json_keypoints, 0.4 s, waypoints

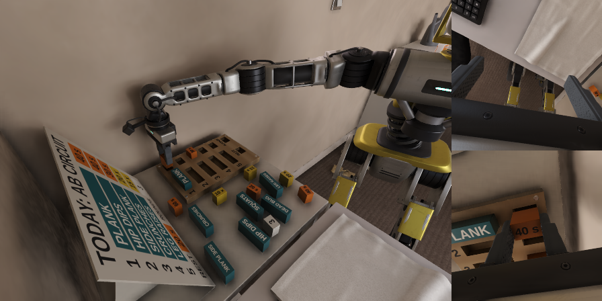R 433 -650 63, 0 0 -100, -30 -96 0, 35. L 472 133 308, 0 0 -100, 0 -100 0, 110. Base. Camera 801 -174 521, -67 -44 -60, -55 84 0
{"right": {"points": [433.2, -649.8, 182.8, 441.4, -623.7, 62.8, 425.2, -676.1, 62.9]}, "left": {"points": [471.6, 132.9, 427.7, 471.7, 67.9, 307.7, 471.7, 197.9, 307.8]}, "base": [0.0, 0.0, 0.000]}

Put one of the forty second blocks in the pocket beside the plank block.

{"right": {"points": [431.8, -650.1, 176.8, 436.3, -640.3, 56.9, 430.3, -659.5, 56.8]}, "left": {"points": [471.6, 132.8, 427.7, 471.7, 67.8, 307.7, 471.7, 197.8, 307.7]}, "base": [-0.4, 0.1, 0.000]}
